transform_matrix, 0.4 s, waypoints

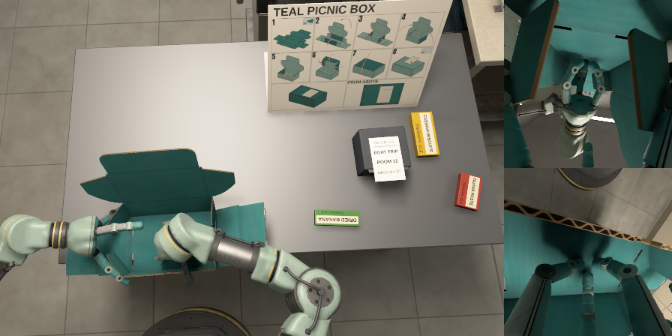R 492 -50 20, 2 29 -96, 20 94 28, 14, tips 0 -14 146, 14 8 147, -13 8 146. L 507 18 86, -5 -93 -37, 78 20 -60, 142, tips 0 106 129, 96 -51 129, -87 -50 136. Base. Camera 419 -253 1016, 25 -1 -97, -5 -100 0
right matrix: -0.980 0.200 0.019 0.492 0.198 0.938 0.285 -0.050 0.039 0.283 -0.958 0.020; gripper: 0.014; thumb: 0.000 -0.014 0.146; index: 0.014 0.008 0.147; middle: -0.013 0.008 0.146
left matrix: -0.629 0.776 -0.047 0.507 0.316 0.200 -0.927 0.018 -0.711 -0.598 -0.371 0.086; gripper: 0.142; thumb: 0.000 0.106 0.129; index: 0.096 -0.051 0.129; middle: -0.087 -0.050 0.136
base: 0.000 0.000 0.000

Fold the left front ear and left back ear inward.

right matrix: -0.979 0.202 0.010 0.491 0.197 0.937 0.288 -0.049 0.048 0.284 -0.957 0.009; gripper: 0.025; thumb: 0.000 -0.030 0.152; index: 0.014 0.008 0.146; middle: -0.014 0.008 0.146
left matrix: -0.633 0.773 -0.042 0.508 0.310 0.203 -0.929 0.018 -0.710 -0.601 -0.368 0.086; thumb: -0.001 0.106 0.130; index: 0.090 -0.049 0.134; middle: -0.086 -0.050 0.135
